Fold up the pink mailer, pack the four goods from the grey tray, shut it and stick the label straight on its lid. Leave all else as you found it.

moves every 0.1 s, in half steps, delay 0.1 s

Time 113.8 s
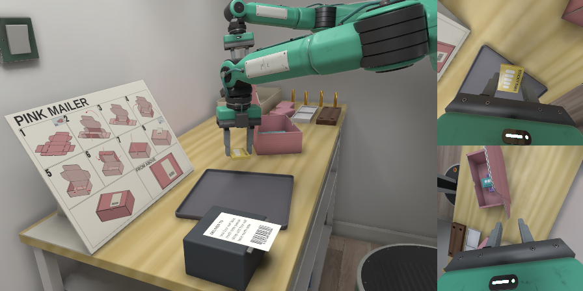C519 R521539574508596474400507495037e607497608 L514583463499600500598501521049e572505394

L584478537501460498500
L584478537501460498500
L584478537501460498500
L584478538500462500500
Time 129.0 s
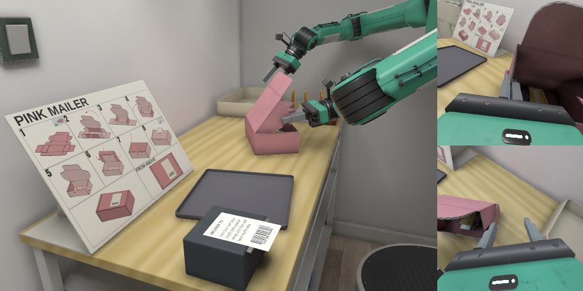C519 R545552578434574488462481591062e651507645 L548573507402520491490497599002e576537426

R474444495520468489500
R476446490520468489500
R477450482522468490500
R481458472522468490500
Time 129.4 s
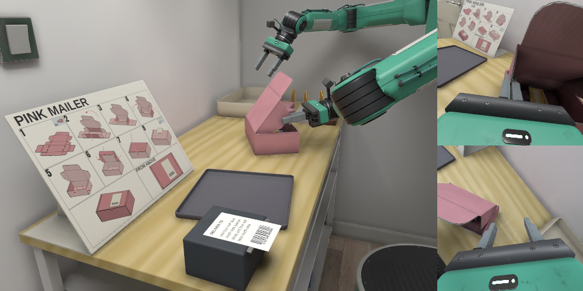C519 R540541577443581484440473576062e644498643 L548573507402520491490497599002e576537426

R485468463522468490500
R492480453522468490500
R496492444522468490500
R497498436522468490500e440478457
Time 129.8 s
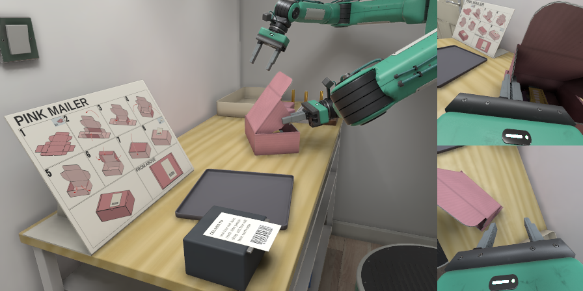C519 R537535569453587486422468554062e634492637 L548573507402520491490497599002e576537426

R499500432522468490500
R501502433522468490500
R501502433520468489500
R499502432520470489500
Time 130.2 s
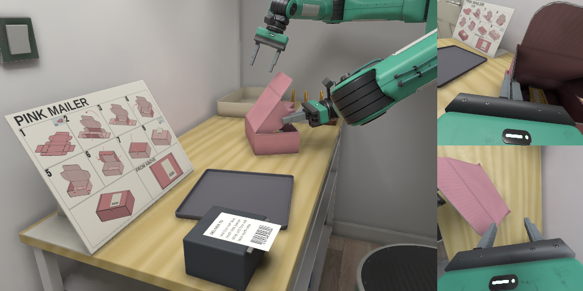C519 R536536555463593490410468529062e622488627 L548573507402520491490497599002e576537426

R499500432521470492500
R503502438519470491500
R506506446517472490500
R514514463514480489500e470494459
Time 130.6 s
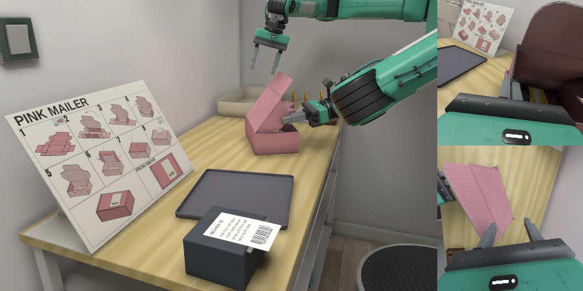C519 R536537542472596496404472503062e611485615 L548573507402520491490497599002e576537426

R526520481507490488500e486502481
R533528495501498483500e493510491
R537536501500502476500
R530538500500502474500
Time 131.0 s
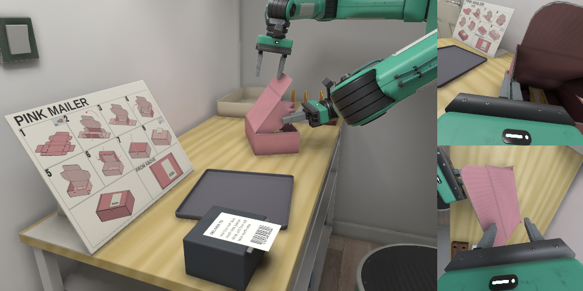C519 R541542538484599499401483496062e608485610 L548573507402520491491497600002e576537426

R522540499502500475500
R515548500502500475500
R507552499500500474500
R498552499500500474500
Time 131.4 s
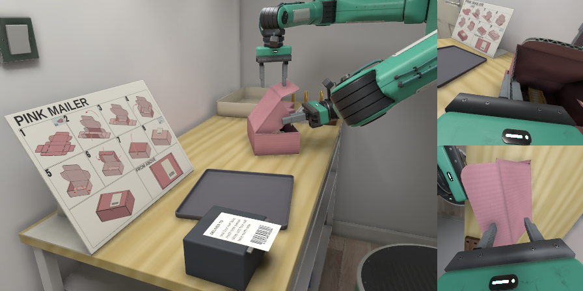C519 R545550538504600500400504496063e605489607 L548573507402520492491497600002e576538426

R492550499501500477500
R485548500502500481500
R478542499501500487500e483518460
R481530498e487510470
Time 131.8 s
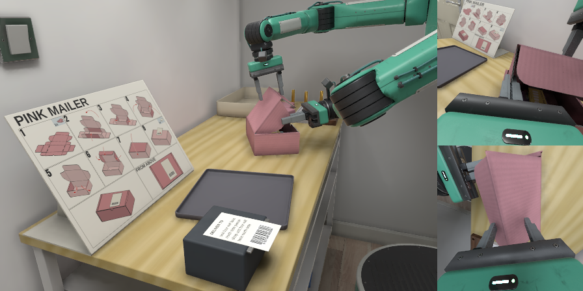C519 R543559538522598501403522495063e601495599 L548573507402520491490497599002e576537426

Re495510487
hold
hold
hold
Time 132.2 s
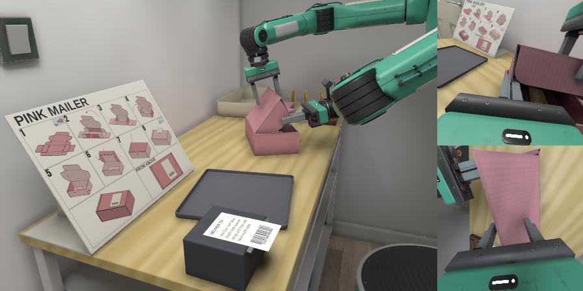C519 R541562538523597501403523495063e599497595 L548573507403520491490498599002e576537426

R498502499501502503494 L504498500503502499512
hold
R498500499499500502500
R500500500499500502497 L500498500
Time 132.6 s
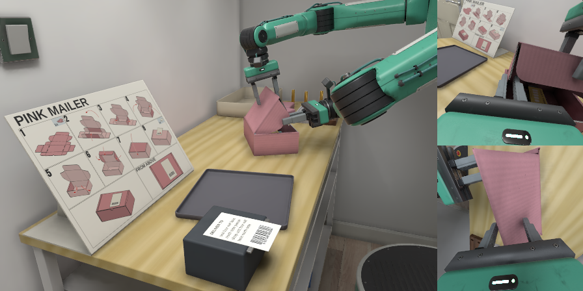C519 R541562538523597501403523496057e599497595 L548573507403521491491497600014e576537426

L500498500500500500500
hold
L515496500
L537490501
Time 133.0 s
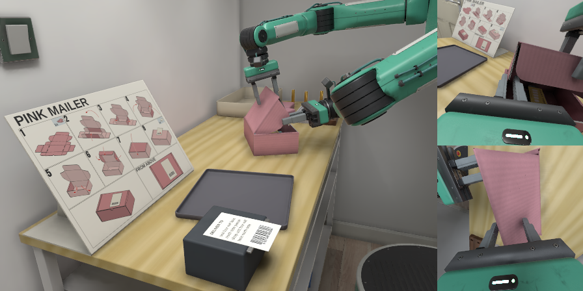C519 R541562538523597501403523496055e599497595 L548573507403521491490497600014e576537425

L557484499
L568482495500502500500e540566483
L560484467499504497500e568592440
L538486423497504497500e571574396
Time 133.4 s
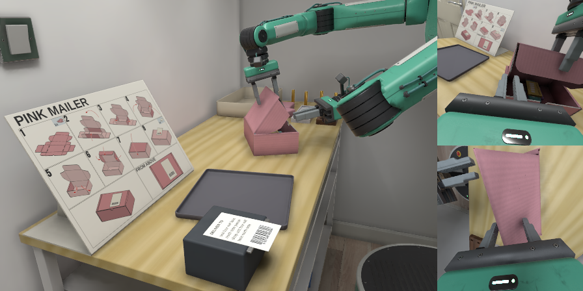C519 R541562538523597501403523496055e599497595 L560570506403522493492497600014e580543425

L515486395492506499500e563538370
L502490390485510500500e565516360
R503504497500500504500 L489492395477514503500e553488364
R510510491499498513500 L478496399471516507500e532452372
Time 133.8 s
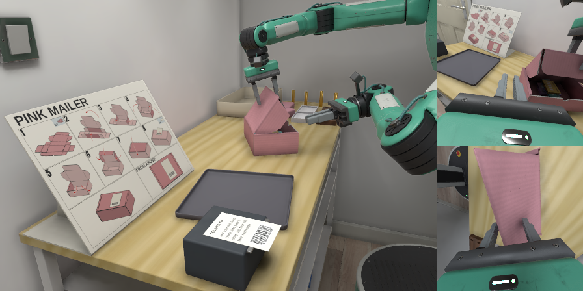C519 R541562538523597501403523496055e599497595 L563568485403524497498505600014e594554400

R515520491499498522500 L473498401466516509500e519428380
R515526496498500525500 L471496402464516508500e521416387
R515530500499500528500 L471496402465518506500e529412393
R514532502498500530500 L472498403466518507500e537410399
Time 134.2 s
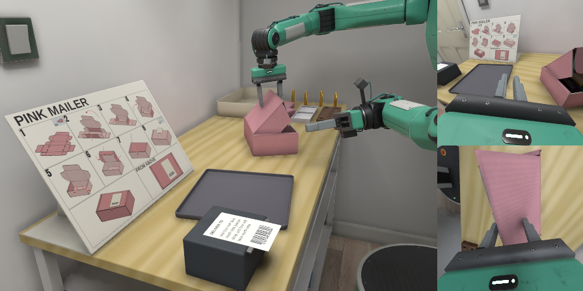C519 R543565537507600501400507495055e602497601 L557567464402518504509530595014e600540374

R514532502497500532500 L472498403466516507500e546414409
R513530501498500530500 L472498405466516507500e553416418
R512526503499500528500 L472498405466516507500e558418427
R512524503498500525500 L472498403466518507500e561416435
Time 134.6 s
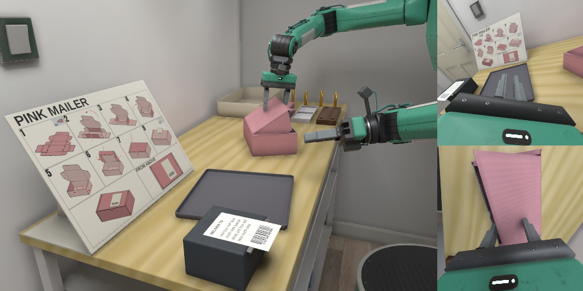C519 R546571537484599500401484495055e607499609 L551567443402515513519553583014e610522354

R512522503498500521500 L472498403465518506500
R512520503498500519500 L472498405465516506500
R512514503498500514500 L480498426473512506500
R508508501499500506500 L492498464488506503500
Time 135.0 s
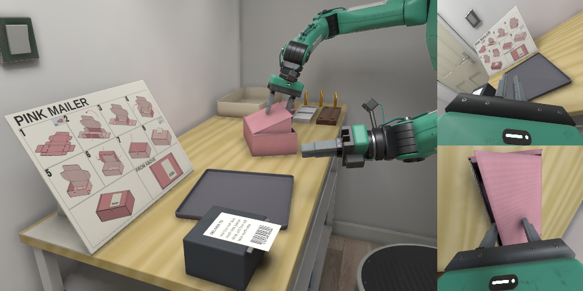C519 R547575537469595498405469495055e611502614 L544567422403515521525573563014e624505341

hold
hold
hold
hold
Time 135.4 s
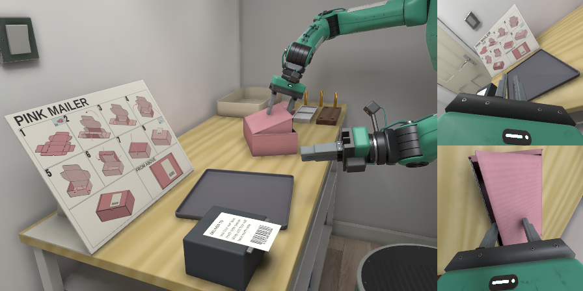C519 R548575537467594498406467495055e612503615 L544567420404515522526575561014e627502340

hold
L500498504
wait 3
R502498501500500500500
hold
hold
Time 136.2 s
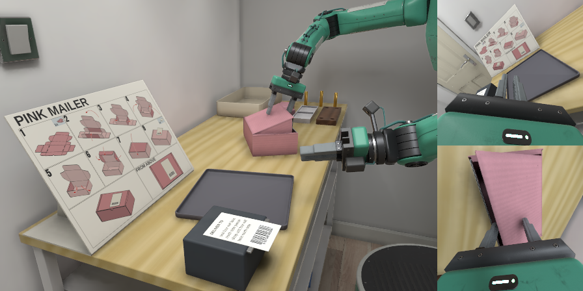C519 R548575537467594499406467495055e612503615 L543567420404515522526575561014e627503340

hold
R502500501500500500535 L491498461486508503500
R506498501499500497500 L478498421472516505500
R529494498501502483500 L473498401465518506500
R550492495502502470500 L473498401465518506500
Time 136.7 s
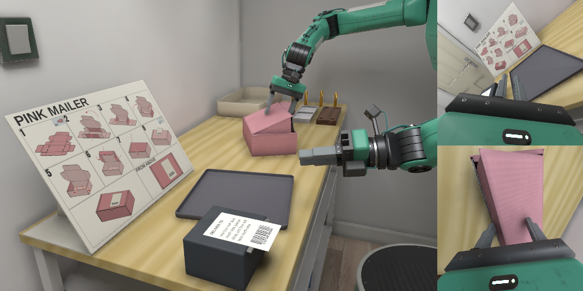C519 R548575537468595498405468495080e612503615 L541567412405516526528581552014e632498337

R541498496501502468500 L472500403466516507500
R524508500500502470500 L472500403466516509500
R514516502501500472500 L474500404465518506500
R510520502501500477500 L473500401465518506500
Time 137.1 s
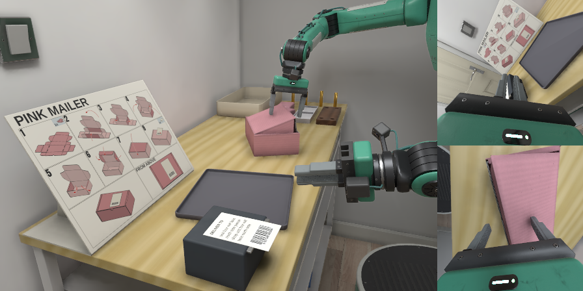C519 R555575536488599499401488497090e610502612 L535568391408518534528592526014e640491335

R508522501500500485500 L472498403466516507500
R506524502 L474498408466516507500
R504520502 L481498428473512506500
R504514502 L488498451481508505500
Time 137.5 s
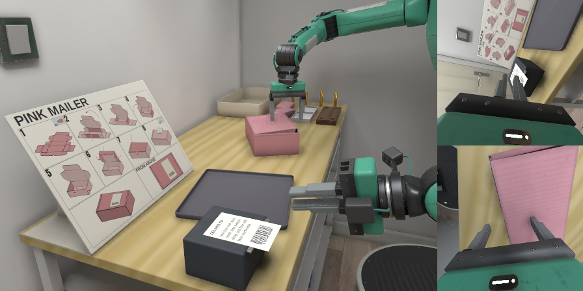C519 R557579536500600500400500497090e609504610 L529568370412524540525597498014e642489334

L495498476490504502500
R502502501
R502482501
R501460503500502500500e496474500
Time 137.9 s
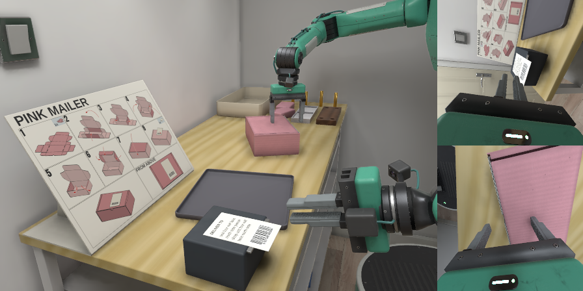C519 R557580536500600500400500497090e609505610 L527568363413526542523597489014e642489334

R495458515500514500500
R493470527500526500500
R489476535500534500500
R487476536500538500500
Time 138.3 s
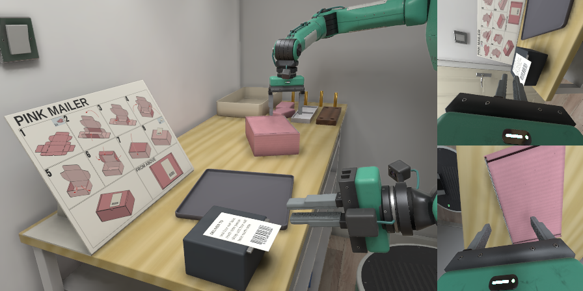C519 R556573538500600500400500506090e609501612 L527568363413526542523597489014e642489334

R489476536500538500500
R489476535500538500500
R487476536500538500500
R485480535502538501500
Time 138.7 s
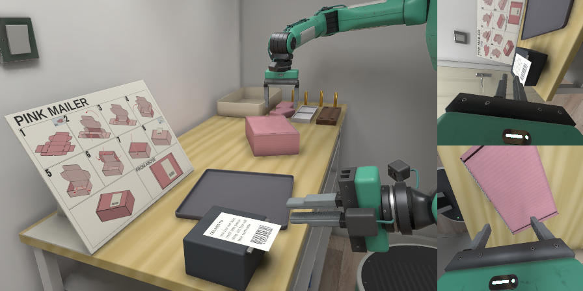C519 R553568546500600500406500534090e612499615 L527568363413526542523597489014e642489334

R483482534502538501500e504490506
R480482535500538500500e504490506
R479484534500538500500e501492503
R479490534500538500500e503498503
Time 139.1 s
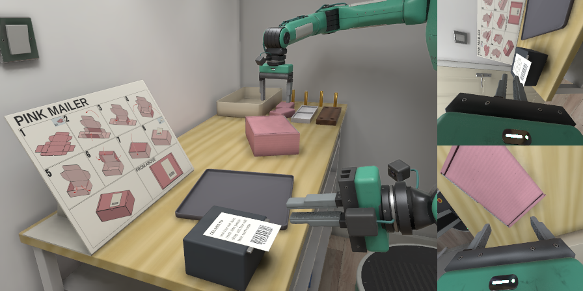C519 R549565553500600500419500559090e613497617 L527568363413526542523597489014e642489334

R477492534500538500500e500498500
R474492535500538500500e497500497
R471492531501538503500e497496497
R471494531501538503500
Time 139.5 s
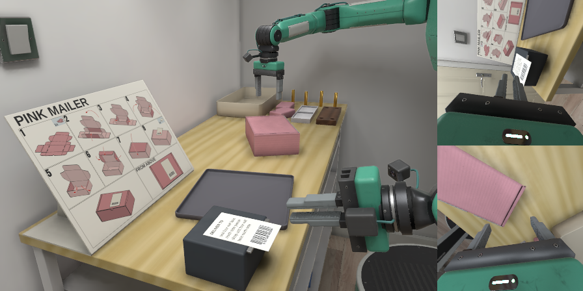C519 R543563560500600500439500579090e614496618 L527568363413526542523597489014e642489334

R473494532500538500500
R472494534500538500500
R472496534500538500500
R472496534500536500500
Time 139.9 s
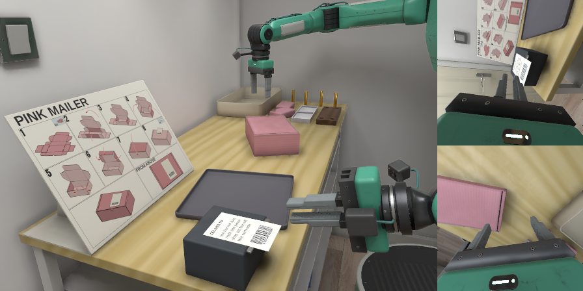C519 R537562567500600500464500593090e613496617 L527568363413526542523597489014e642489334

R473494532502536501500
R476494529501534503500
R482496521499524502500
R490498513500514500500
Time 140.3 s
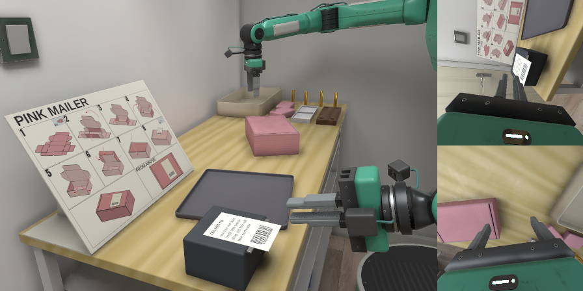C519 R530561573500600500490500599090e612497616 L527568363413526542523597489014e642489334

R498498506
hold
hold
L498518504502500505518
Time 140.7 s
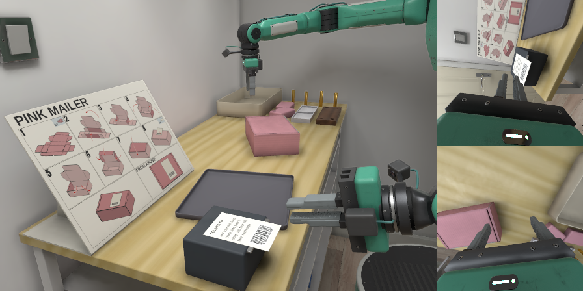C519 R529561575500600500496500600090e611497615 L527568363413526542523597489014e642489334

L492540503504500511500
L486554507506498516500
L482554507506496516500
L477538512504498511500e450542520
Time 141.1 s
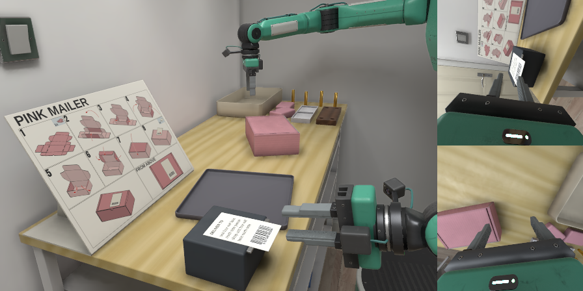C519 R529561575500600500496500600090e611497615 L525576364411519542517598492032e636495336

L477518514
L475502513
L479504513
L488500508
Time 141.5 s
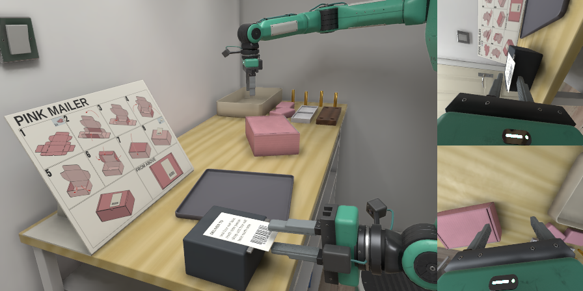C519 R529561575500600500496500600090e611497615 L520582366410514542512599494032e628502339

L496498505
hold
hold
R504498502499502502460 L504496502500500500468
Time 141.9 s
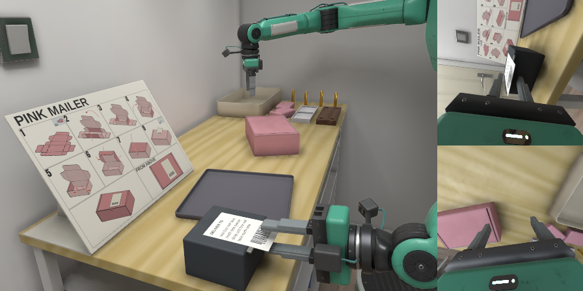C519 R529561575500600500496500600090e611497615 L518582367410514542512599494032e627502340

R502498501499502502460
R501498503500500500460
R502498501500500500478
R502500501500500500500
